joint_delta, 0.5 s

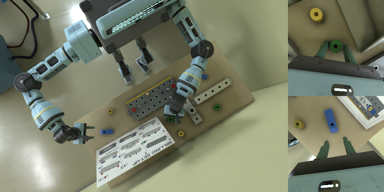R joints 64 91 -43 100 -71 69 -52, 443 -489 49, 23 36 -91, 84 -54 0, 46. L joints 101 9 -78 75 -118 71 25, 621 -44 19, 35 -29 -89, -64 -77 -1, 48. Torso joints 413. Base. Camera 558 -179 1199, -12 6 -99, 52 86 -2

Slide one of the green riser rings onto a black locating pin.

R500501500500500500500500 L510501506507507512502481 B500500500
